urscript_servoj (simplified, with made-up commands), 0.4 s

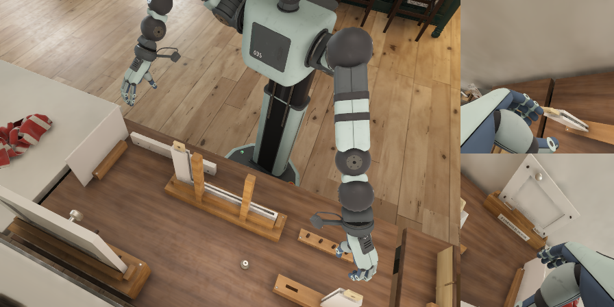R joints 147 42 42 122 53 4 -17, 492 -217 349, 0 0 -100, 100 0 0, 81, tips 13 -10 103, 18 89 104, 3 90 105, -11 90 102. L joints 134 11 -34 89 3 -16 40, 524 528 295, 4 -4 -100, -39 -92 2, 37, tips 12 -15 104, 17 -64 105, 3 -65 105, -11 -65 102. Torso joints 815. Base. Camera 865 418 1007, -47 -35 -81, -64 77 4
right: servoj([2.5680, 0.7321, 0.7367, 2.1349, 0.9320, 0.0741, -0.3031])
right: rq_move(0)
right: set_thumb([0.013, -0.010, 0.103])
right: set_index([0.018, 0.089, 0.104])
right: set_middle([0.003, 0.090, 0.105])
right: set_ring([-0.011, 0.090, 0.102])
left: servoj([2.3325, 0.1840, -0.5852, 1.5589, 0.0576, -0.2767, 0.7018])
left: rq_move(137)
left: set_thumb([0.012, -0.015, 0.104])
left: set_index([0.017, -0.064, 0.105])
left: set_middle([0.003, -0.065, 0.105])
left: set_ring([-0.011, -0.065, 0.102])
set_torso([0.815])
set_base([0.000, 0.000, 0.0000])

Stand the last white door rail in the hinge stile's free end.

left: servoj([2.2778, 0.4192, -0.6814, 1.3446, -0.3227, -0.1942, 0.1674])
left: rq_move(136)
left: set_thumb([0.012, -0.015, 0.105])
left: set_middle([0.003, -0.064, 0.105])
set_base([0.000, 0.000, 0.0003])
